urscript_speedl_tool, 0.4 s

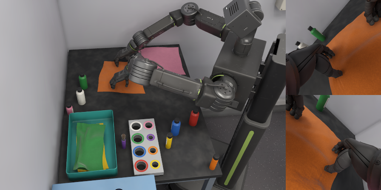R -83 1094 1252, 1 100 0, -100 1 4, 52, tips 13 7 104, 17 72 106, 4 72 105, -10 72 102, -23 74 92. L -91 1093 1090, 0 100 0, 100 0 -3, 52, tips 13 -7 105, 18 -72 106, 3 -72 105, -11 -72 102, -23 -74 91. Base. Camera 1107, 2 73 68, 100 -3 0

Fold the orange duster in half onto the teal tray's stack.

speedl(in_tool([0.000, 0.000, 0.003, 0.00, 0.00, 0.00]), a=5) # right
rq_move(91) # right
set_thumb([0.000, 0.000, 0.000]) # right
set_index([0.003, 0.000, 0.000]) # right
set_middle([0.000, 0.000, 0.000]) # right
set_ring([0.000, 0.000, 0.000]) # right
set_little([0.000, 0.000, 0.000]) # right
speedl(in_tool([-0.002, 0.000, 0.005, 0.00, 0.00, 0.00]), a=5) # left
rq_move(142) # left
set_thumb([0.000, -0.029, -0.003]) # left
set_index([0.000, 0.014, 0.002]) # left
set_middle([0.000, 0.011, 0.000]) # left
set_ring([0.000, 0.018, 0.000]) # left
set_little([0.000, 0.015, 0.001]) # left
set_base([0.000, 0.000, 0.000])
